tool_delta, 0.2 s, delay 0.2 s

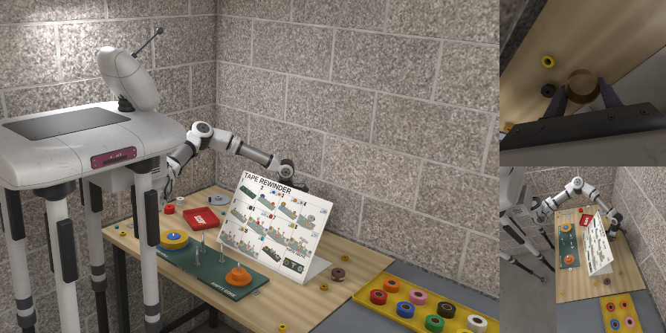R 170 938 1828, 1 100 1, 30 1 -95, 55. Base. Camera 996, 1 36 93, 100 -3 0

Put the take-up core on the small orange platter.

R500500394499499501496 B500500500
